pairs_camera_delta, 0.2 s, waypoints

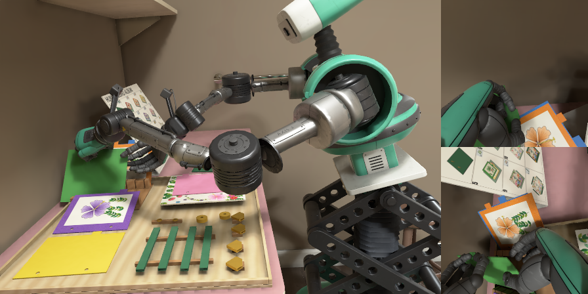R -259 28 1031, -89 42 -17, 0 37 93, 28, tips 15 25 125, 21 68 126, 4 69 126, -12 70 122, -28 71 109. L -343 5 1047, 0 39 92, 100 -3 1, 6, tips 18 -31 106, 18 -61 108, 6 -43 72, -10 -41 64, -21 -39 57. Base. Camera 385, -7 -96 -26

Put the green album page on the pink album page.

R: position x=-20 y=+9 z=-4 rotation rx=-0.1 ry=+0.3 rz=+1.0 grip=-9 thumb thumb_x=+0 thumb_y=+5 thumb_z=+0 index index_x=+0 index_y=-7 index_z=+0 middle middle_x=+0 middle_y=-6 middle_z=+0 ring ring_x=+0 ring_y=-5 ring_z=+0 little little_x=+0 little_y=-5 little_z=+0 | L: position x=+0 y=+0 z=+0 grip=-3 thumb thumb_x=+0 thumb_y=-2 thumb_z=-1 index index_x=+0 index_y=+4 index_z=-2 middle middle_x=+0 middle_y=+0 middle_z=+0 ring ring_x=+0 ring_y=+0 ring_z=+0 little little_x=+0 little_y=+0 little_z=+0 | base forward=+0 left=+0 turn_left=+0.0
